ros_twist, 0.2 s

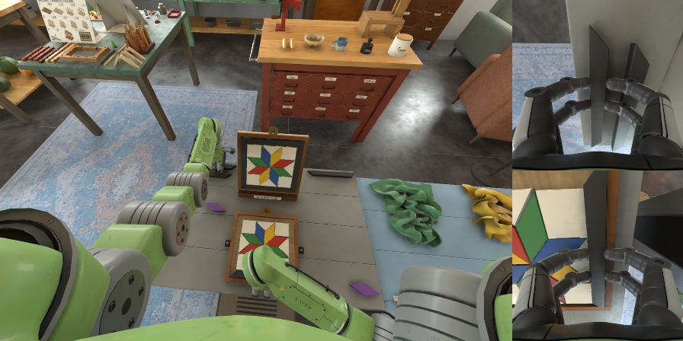R 175 -10 31, 0 -4 -100, -100 0 0, 17, tips 19 -17 130, 18 16 131, -18 16 131, -18 -17 131. L 638 236 13, 0 0 -100, -100 2 0, 18, tips 19 18 131, 18 -16 131, -18 -16 131, -18 17 132. Base. Camera 103 7 798, 55 5 -83, 9 -100 0

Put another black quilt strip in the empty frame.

right_twist: {linear: {x: -0.004, y: 0.009, z: -0.009}, angular: {x: 0.09, y: 0.01, z: 0.00}}
right_gripper: {position: 0.002}
right_thumb: {thumb_x: 0.000, thumb_y: 0.000, thumb_z: 0.000}
right_index: {index_x: 0.000, index_y: 0.000, index_z: 0.000}
right_middle: {middle_x: 0.000, middle_y: 0.000, middle_z: 0.000}
right_ring: {ring_x: 0.000, ring_y: 0.000, ring_z: 0.000}
left_twist: {linear: {x: 0.000, y: 0.000, z: 0.000}, angular: {x: 0.00, y: 0.00, z: 0.00}}
left_gripper: {position: 0.015}
left_thumb: {thumb_x: 0.000, thumb_y: -0.011, thumb_z: 0.000}
left_index: {index_x: 0.000, index_y: -0.020, index_z: -0.004}
left_middle: {middle_x: 0.000, middle_y: -0.014, middle_z: 0.000}
left_ring: {ring_x: 0.000, ring_y: 0.022, ring_z: -0.004}
cmd_vel: {linear: {x: 0.000, y: 0.000}, angular: {z: 0.00}}
